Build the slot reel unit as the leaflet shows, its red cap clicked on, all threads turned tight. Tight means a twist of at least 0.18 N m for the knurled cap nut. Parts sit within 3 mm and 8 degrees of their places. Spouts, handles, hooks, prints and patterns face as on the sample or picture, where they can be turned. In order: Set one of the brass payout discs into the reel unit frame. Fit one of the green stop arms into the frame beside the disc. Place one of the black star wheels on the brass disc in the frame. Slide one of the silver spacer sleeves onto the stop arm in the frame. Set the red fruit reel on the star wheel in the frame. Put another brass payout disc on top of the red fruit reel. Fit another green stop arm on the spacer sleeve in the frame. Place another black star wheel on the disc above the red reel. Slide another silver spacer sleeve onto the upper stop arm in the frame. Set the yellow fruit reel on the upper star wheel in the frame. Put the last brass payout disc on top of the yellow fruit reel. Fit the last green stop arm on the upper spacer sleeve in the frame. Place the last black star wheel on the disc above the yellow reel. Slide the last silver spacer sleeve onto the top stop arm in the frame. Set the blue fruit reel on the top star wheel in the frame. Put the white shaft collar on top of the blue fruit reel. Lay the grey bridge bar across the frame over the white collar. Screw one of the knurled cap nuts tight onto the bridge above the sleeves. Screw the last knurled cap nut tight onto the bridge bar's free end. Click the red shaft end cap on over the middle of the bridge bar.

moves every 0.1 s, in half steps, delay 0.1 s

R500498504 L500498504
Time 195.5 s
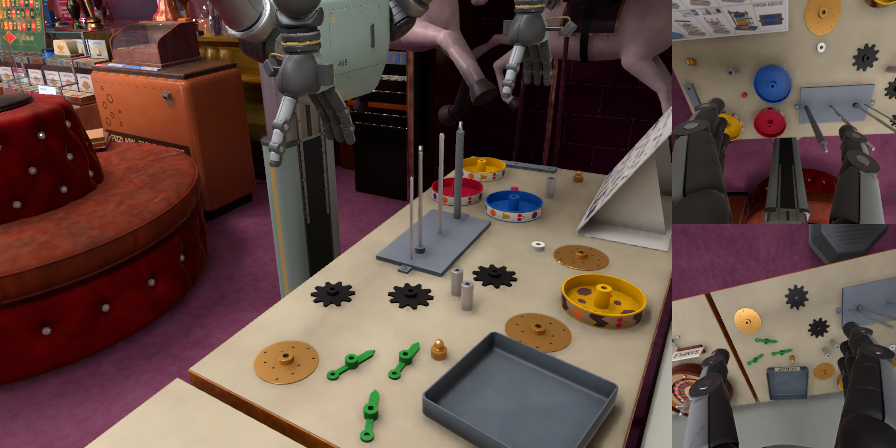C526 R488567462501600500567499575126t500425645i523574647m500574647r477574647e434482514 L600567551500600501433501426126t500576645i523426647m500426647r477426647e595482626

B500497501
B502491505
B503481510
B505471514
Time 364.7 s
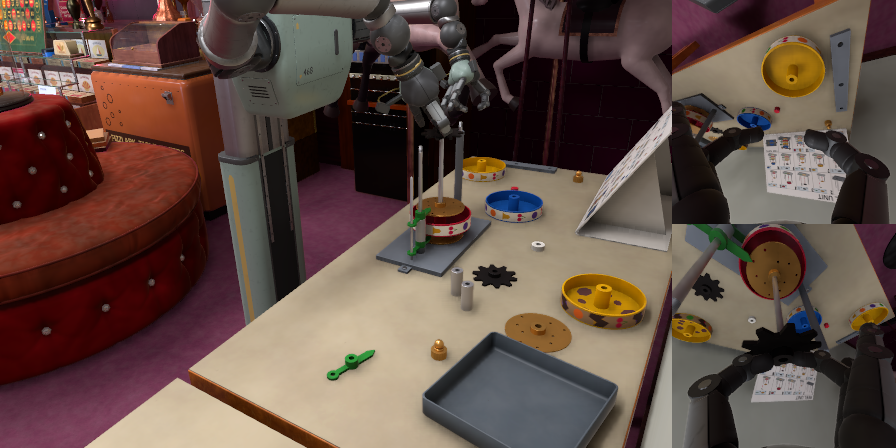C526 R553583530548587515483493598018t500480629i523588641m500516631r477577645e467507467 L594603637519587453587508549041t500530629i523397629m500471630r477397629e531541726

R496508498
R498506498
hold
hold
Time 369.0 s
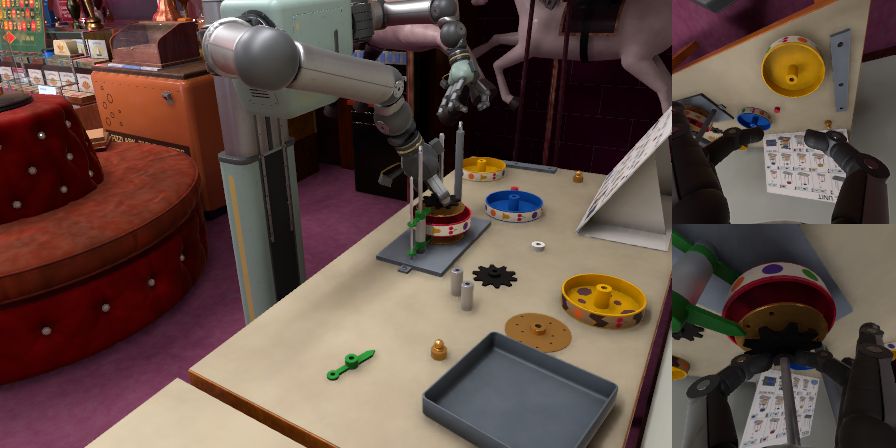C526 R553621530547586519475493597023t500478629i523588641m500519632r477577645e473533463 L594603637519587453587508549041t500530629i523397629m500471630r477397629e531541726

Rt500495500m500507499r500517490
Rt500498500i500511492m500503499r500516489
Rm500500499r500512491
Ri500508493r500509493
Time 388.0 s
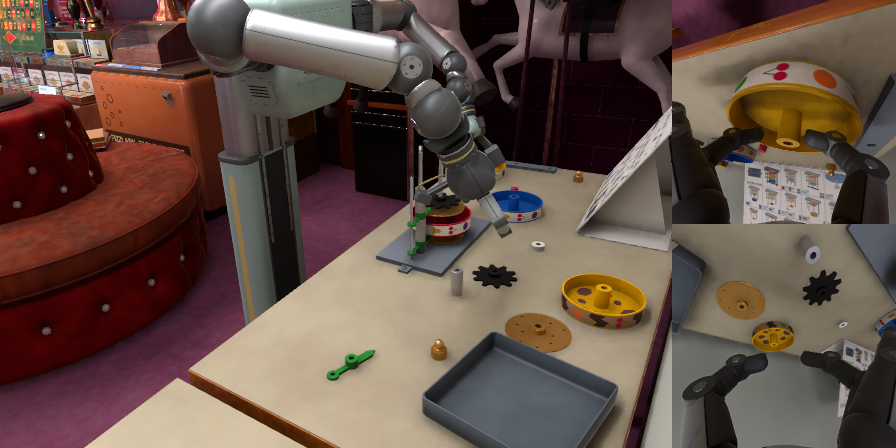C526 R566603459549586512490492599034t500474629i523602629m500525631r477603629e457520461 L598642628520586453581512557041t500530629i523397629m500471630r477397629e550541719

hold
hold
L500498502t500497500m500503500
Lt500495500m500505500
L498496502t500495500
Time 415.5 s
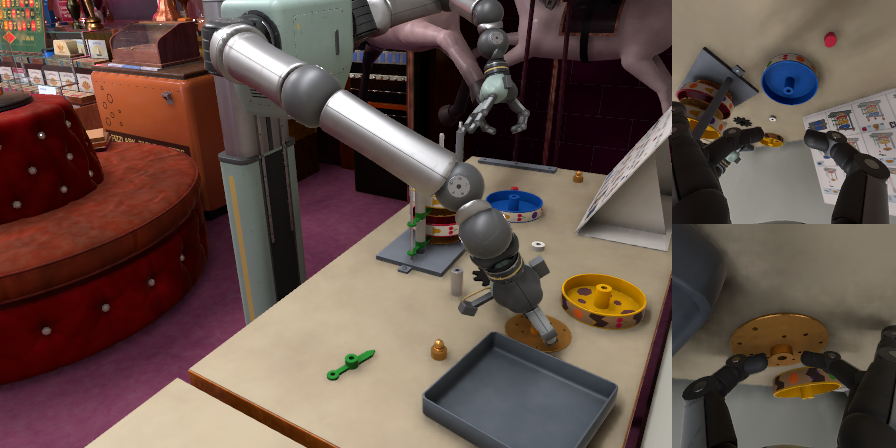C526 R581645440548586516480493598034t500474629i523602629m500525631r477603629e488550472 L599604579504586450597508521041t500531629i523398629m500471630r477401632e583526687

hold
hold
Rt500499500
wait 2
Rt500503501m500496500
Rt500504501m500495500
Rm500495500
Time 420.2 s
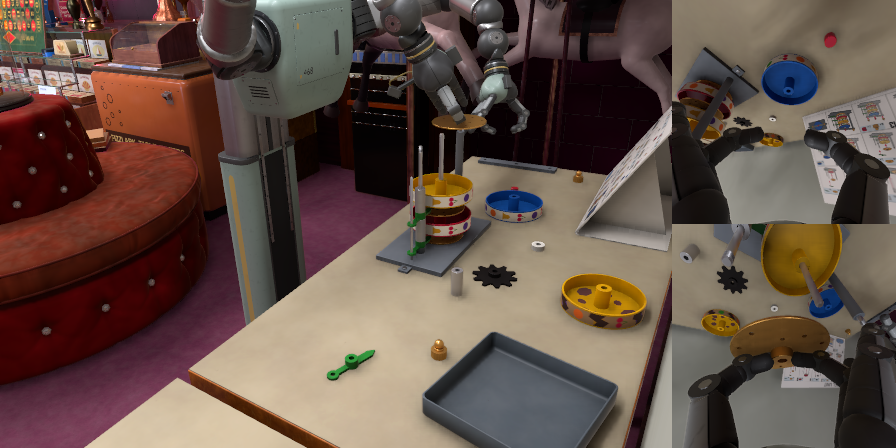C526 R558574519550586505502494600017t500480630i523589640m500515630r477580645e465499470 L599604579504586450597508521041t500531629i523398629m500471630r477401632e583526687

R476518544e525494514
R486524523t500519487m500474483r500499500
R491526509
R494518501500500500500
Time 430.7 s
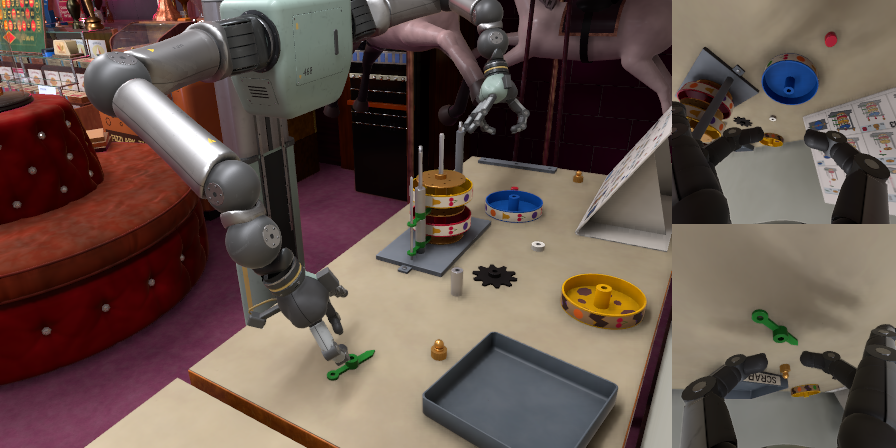C526 R499635422549586512488493599033t500474629i523598633m500525630r477603629e414539462 L599603578504587450597508521041t500531629i523398629m500471630r477401632e583526687

hold
R506510502i500505496
R514524501500500502500t500501500m500498500r500499501
R516532501t500503499i500502498m500495498r500496503
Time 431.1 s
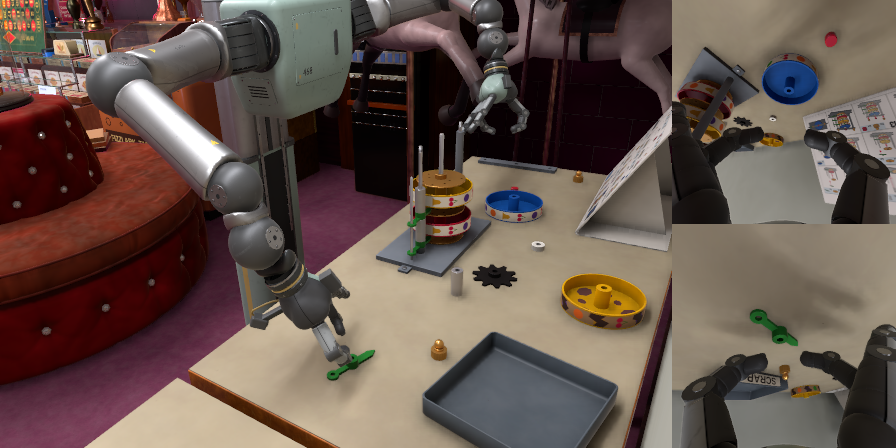C526 R500637423549586512488493599033t500474629i523599632m500524630r477603629e415539462 L599603579504587450597508521041t500531629i523398629m500471630r477401632e583526687

R514536503t500501500i500503497m500499500r500499500
R508532503m500501501r500501499
R502522502
R498510502
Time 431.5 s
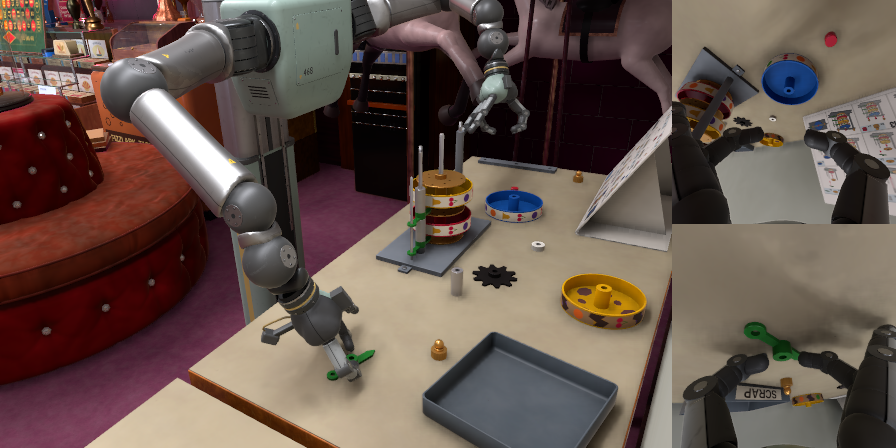C526 R503645423548587513488492599030t500475629i523599632m500523630r477602629e420541461 L599604578504587450597508521041t500531629i523398629m500471630r477401632e583526687

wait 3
Ri500504496
hold
Ri500505495
Ri500504496
Ri500503497
R498498500
R496500500
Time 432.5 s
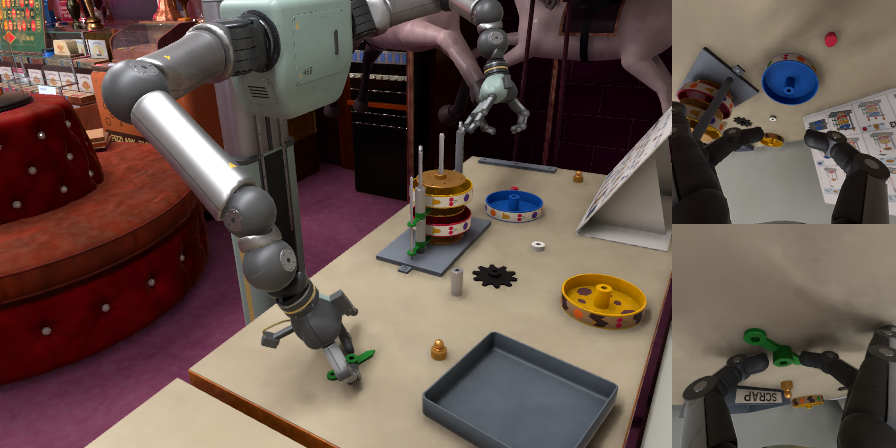C526 R503646423548587512488493599031t500475629i523600632m500524631r477603629e421542461 L599603578504587450597508521041t500531629i523398629m500471630r477401632e583526687

Ri500499500
hold
Ri500501499
Ri500504497
Rt500501500i500505495m500498500
Rt500505500i500504496m500495500
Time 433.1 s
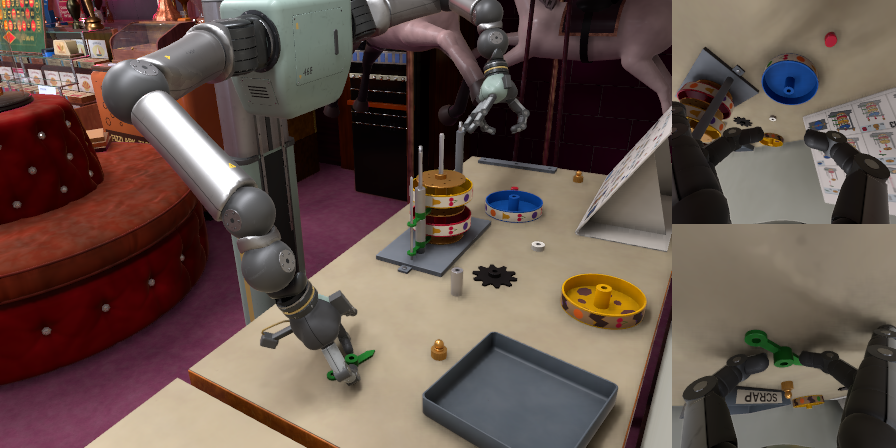C526 R502646422548587513488492599031t500475629i523600632m500524631r477603629e421542461 L599603579504586450597508521041t500531629i523398629m500471630r477401632e583526687

Ri500503497
Rm500495500
Rt500503500m500495500
Rm500495500
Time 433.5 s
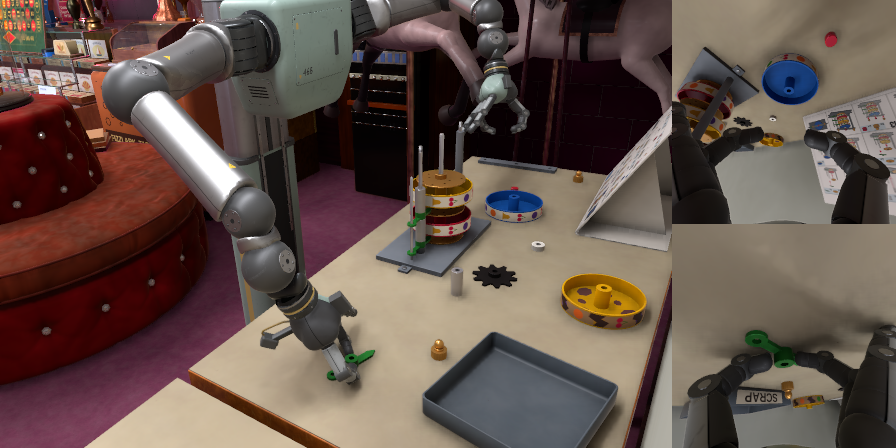C526 R502646422548587513488492599022t500479629i523600632m500518631r477603629e421542461 L599604578504587450597508521041t500531629i523398629m500471630r477401632e583526687

Rt500503500m500495500
Rt500499500m500499500
Rt500505497i500501499m500490494r500497503
Rt500512492i500498501m500480486r500494505
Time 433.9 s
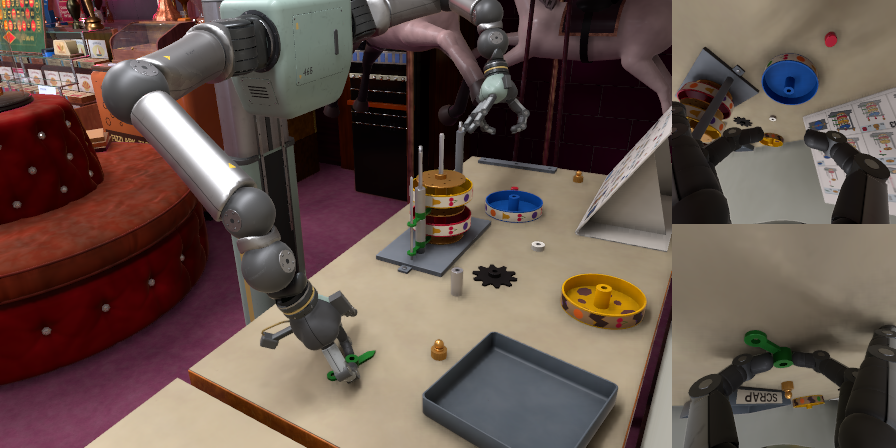C526 R502646422548587513488492599018t500480629i523600632m500515631r477603629e421542461 L599603578504587450597508521041t500531629i523398629m500471630r477401632e583526687

Rt500517489i500495504m500474480r500494505
Ri500493505m500475482r500494505
Rt500518490i500493506m500473482r500494505
Ri500493506r500493505
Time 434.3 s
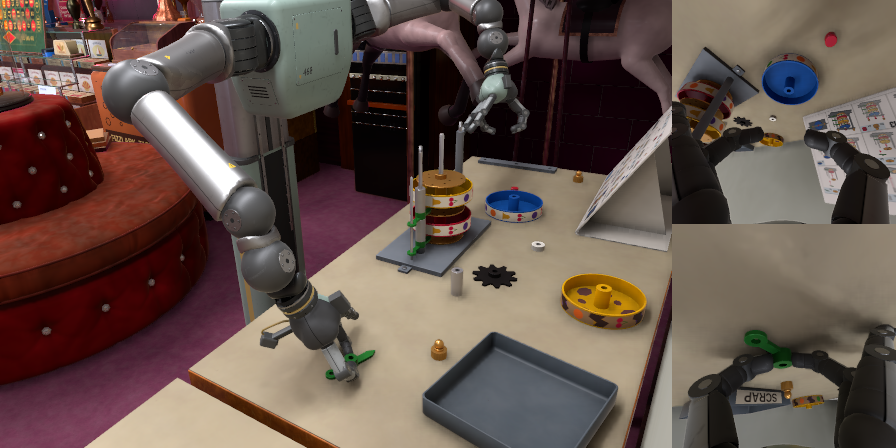C526 R502646423548587513488492599015t500481628i523597634m500514630r477596634e421542461 L599603579504586450597508521041t500531629i523398629m500471630r477401632e583526687

Ri500493505m500473481r500493505
R500498500m500473480r500494504
R500488500i500493505r500494504
R502474500
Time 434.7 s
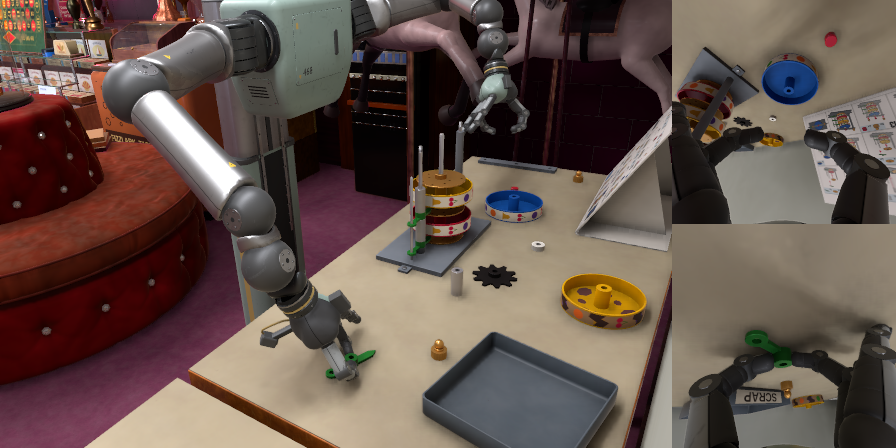C526 R502645423548587514488491599014t500482629i523594636m500514631r477589640e421542460 L599604579504586450597508521041t500531629i523398629m500471630r477401632e583526687

R505456510
R510440523498498498500t500516490m500475481
R518434546500496498500t500513492i500501500m500479486r500498501
R527434566500494500500t500512494m500481488r500499500
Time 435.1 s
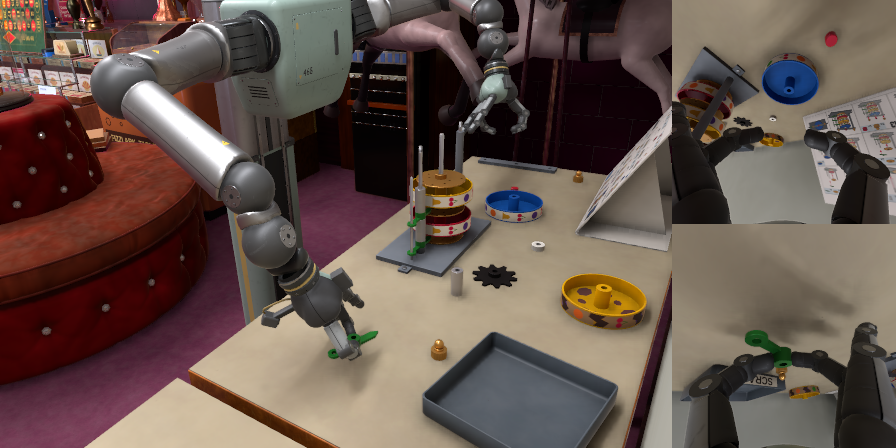C526 R504635426549586513487493599015t500482629i523586642m500514631r477585642e417539462 L599603578504587450597508521041t500531629i523398629m500471630r477401632e583526687

R532434575500492500500t500513492i500502498m500478485
R534434577500492500500t500515491i500501499m500476483r500499500
R534432577500492500500t500517490i500499501m500474481r500497501
R534432577502492500500t500518489i500496502m500473479r500496502
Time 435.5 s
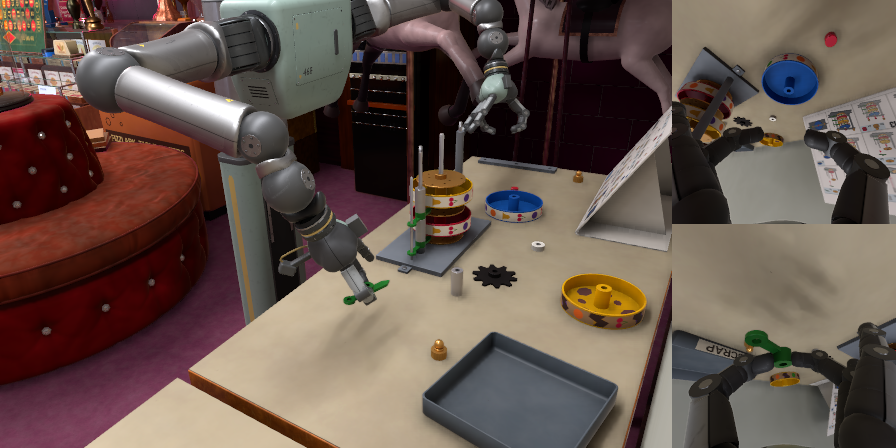C526 R511621442548587515481494598015t500481629i523587641m500514631r477583643e411537464 L599603578504587450597508521041t500531629i523398629m500471630r477401632e583526687

R534434577502492500500i500497502r500496502
R535432581500490500500i500500499r500496501
R534432579500492500500i500499500r500498501
R534430579502492500500
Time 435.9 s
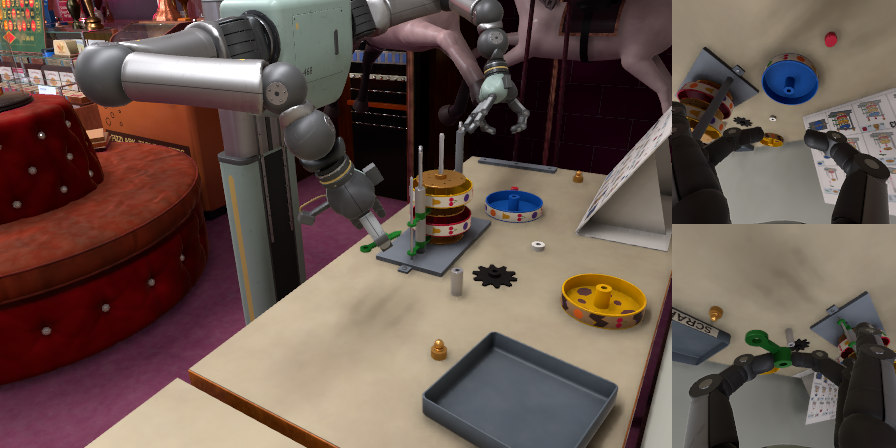C526 R518606459547587518475494597014t500482629i523584642m500514631r477578645e411535464 L599604578504587450597508521041t500531629i523398629m500471630r477401632e583526687

R534430579502492498500i500496502e529474494
R534432579500492498500
R534432579500492500500i500496502r500499500
R532434579502492500500
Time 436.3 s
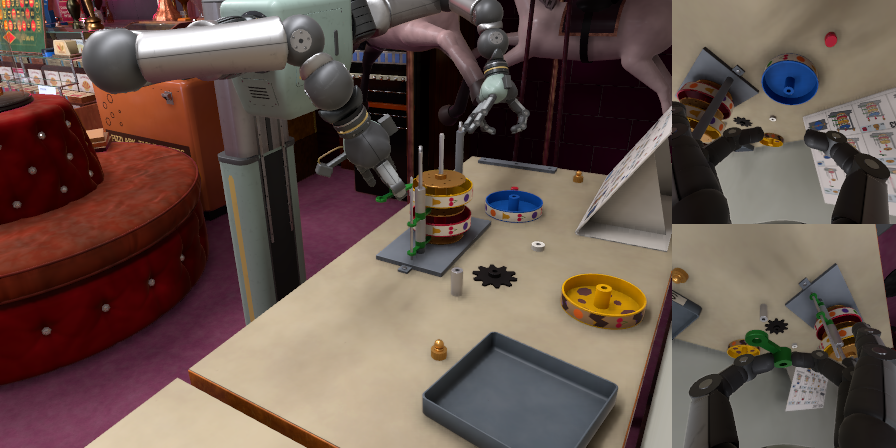C526 R525591477546587520470494595014t500482629i523581644m500514631r477578645e416530462 L599604578504587450597508521041t500531629i523398629m500471630r477401632e583526687

R534434579502492500500
R534436579500492500500
R533446581500490500500i500498501e556456497
R533458581500492498500
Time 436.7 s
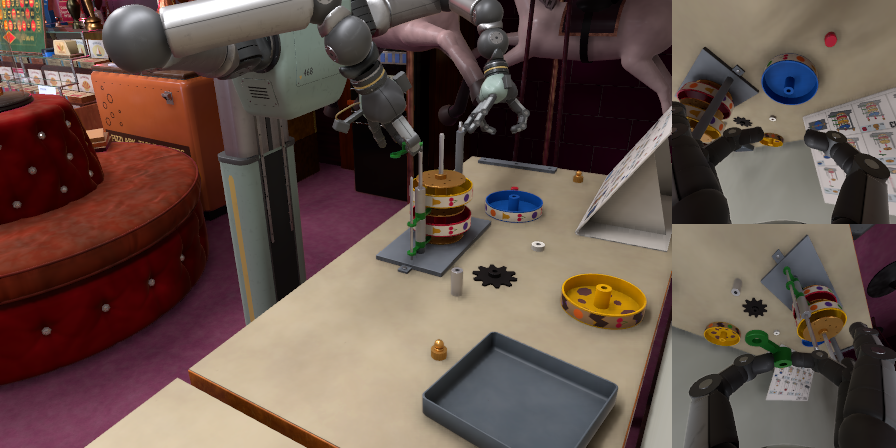C526 R532578494544587523464494593014t500482629i523579645m500514631r477577645e426522461 L599604579504587450597508521041t500531629i523398629m500471630r477401632e583526687

R528476571502494498500
R523492556502494500500
R513508533
R505516516
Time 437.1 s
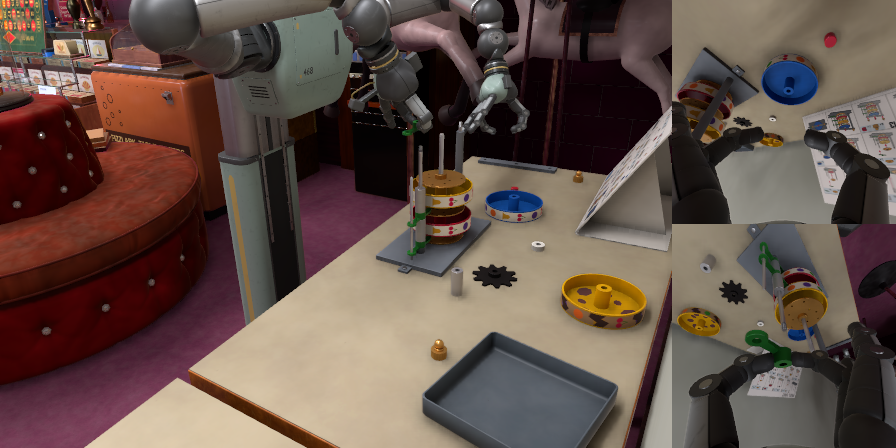C526 R538574508543587525460493591014t500482629i523578645m500514631r477577645e437516461 L599604579504586450597508521041t500531629i523398629m500471630r477401632e583526687

hold
R496502502
hold
hold
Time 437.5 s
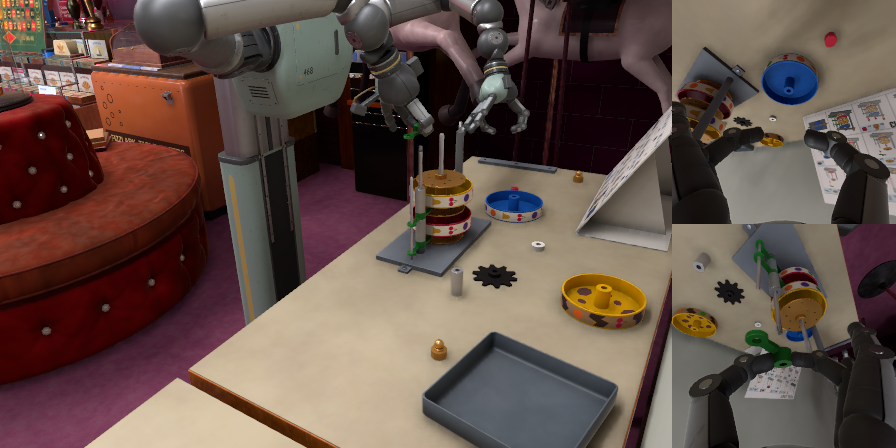C526 R538576510543587526460493591014t500482629i523578645m500514631r477577645e439516460 L599603579504586450597508521041t500531629i523398629m500471630r477401632e583526687

hold
hold
R498500498
R496500498
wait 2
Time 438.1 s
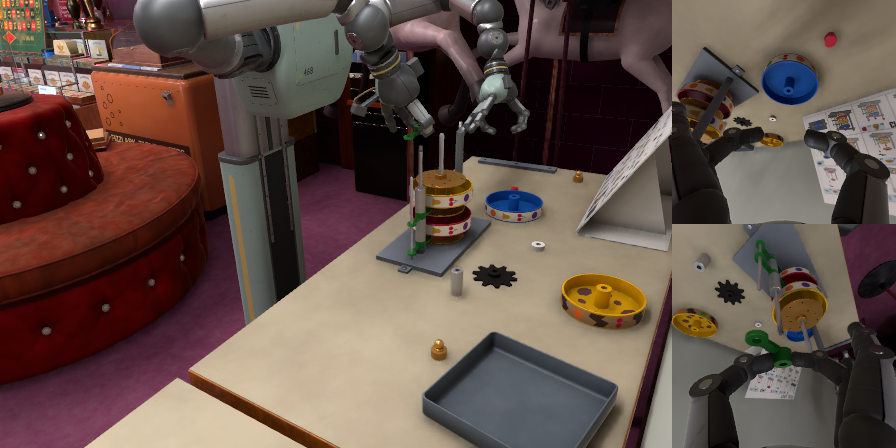C526 R538577509543587526460493591014t500482629i523578645m500514631r477577645e439517460 L599604579504586450597508521041t500531629i523398629m500471630r477401632e583526687

hold
R500508502500496500500
R502520504500492500500
R504524504500492500500
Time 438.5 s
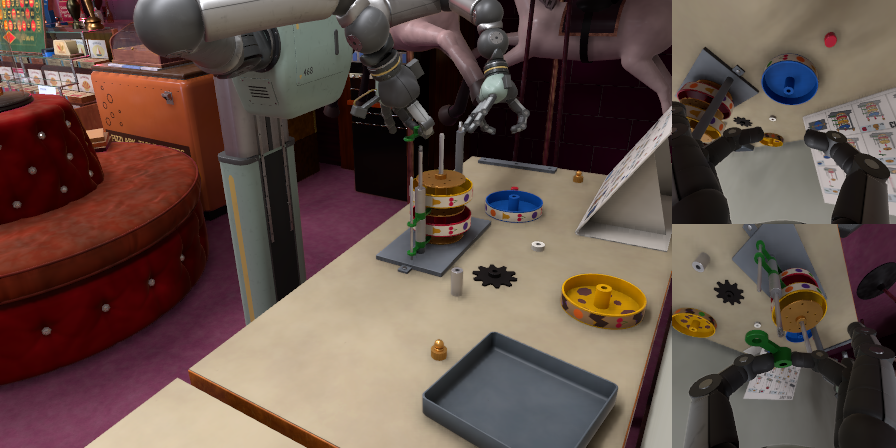C526 R538578509542587526458493590014t500482629i523578645m500514631r477577645e439517460 L599604579504586450597508521041t500531629i523398629m500471630r477401632e583526687

R504520502500492498500
R500510502
hold
hold
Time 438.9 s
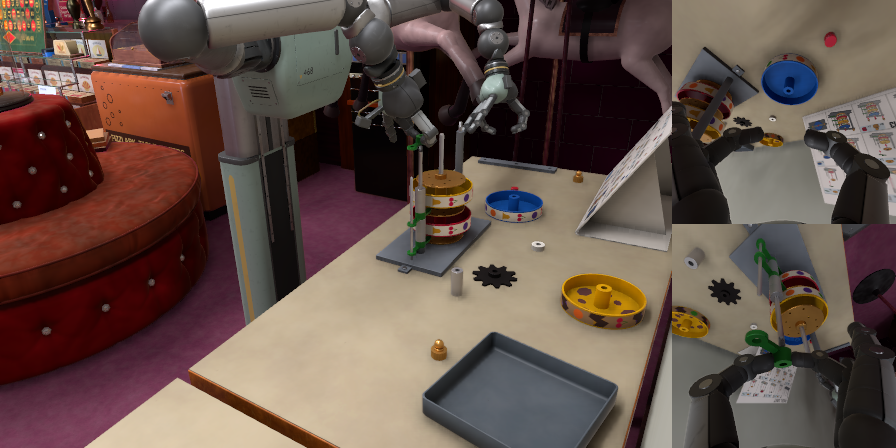C526 R539582510542586528454493588014t500482629i523578645m500514631r477577645e440519460 L599604579504587450597508521041t500531629i523398629m500471630r477401632e583526687

hold
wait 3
R500500502
R502504504
R502508504
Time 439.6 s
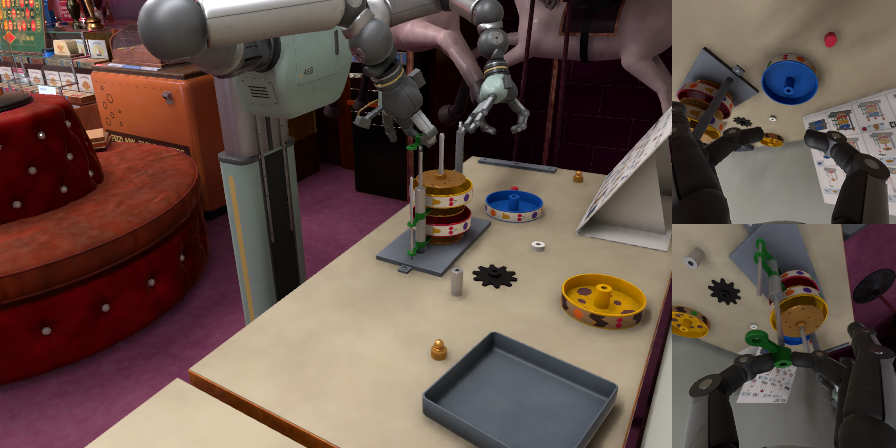C526 R539582510542586528454493589014t500482629i523578645m500514631r477577645e440519460 L599604579504586450597508521041t500531629i523398629m500471630r477401632e583526687

R500508502
R498510502
R496510502
R498498500
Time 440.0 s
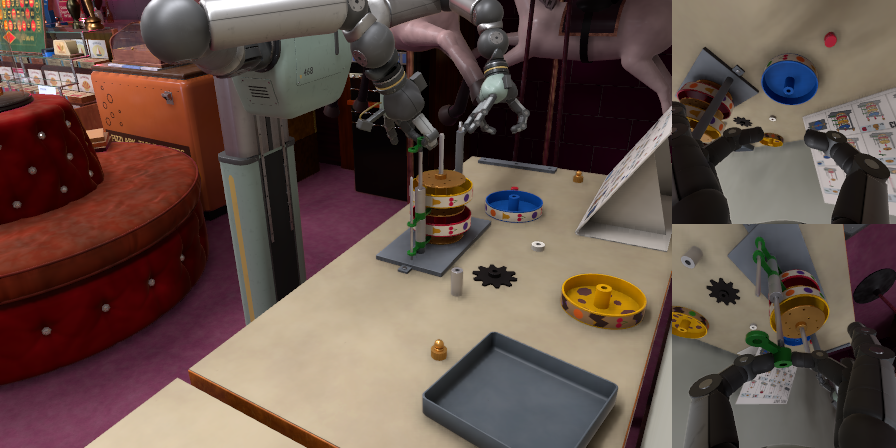C526 R540583510542586528454493589014t500482628i523578645m500514631r477577645e441520460 L599603579504586450597508521041t500531629i523398629m500471630r477401632e583526687

hold
hold
R496498502
hold
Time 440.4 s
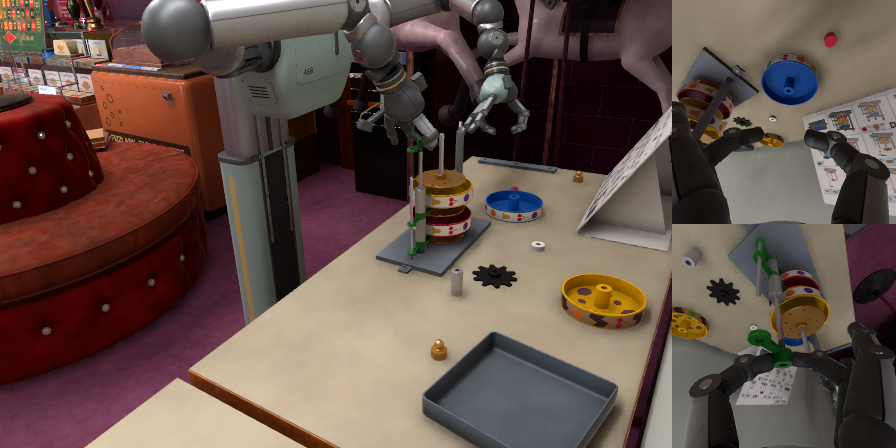C526 R540583510542586529454493588014t500482628i523578645m500514631r477577645e441520460 L600604579504587450597508521041t500531629i523398629m500471630r477401632e583526687

hold
R498496502
R500494504
R500494504
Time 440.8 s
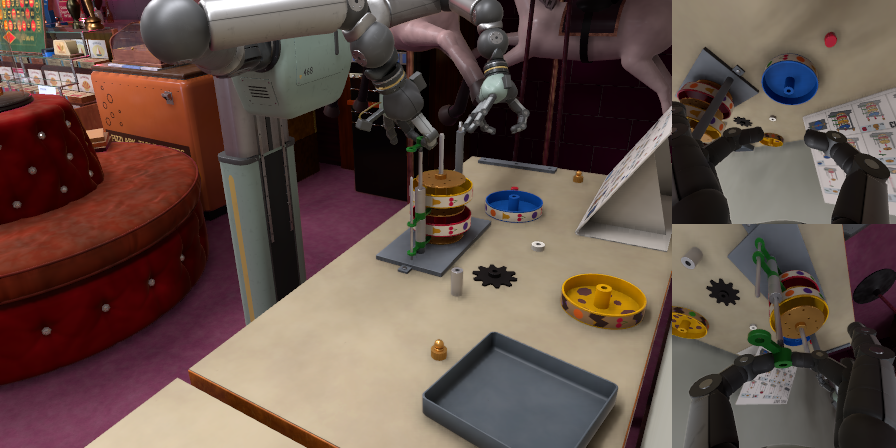C526 R540583510542586528454493589014t500482628i523578645m500514631r477577645e441520460 L599603579504586450597508521041t500531629i523398629m500471630r477401632e583526687

hold
hold
hold
R498502502
R498506502
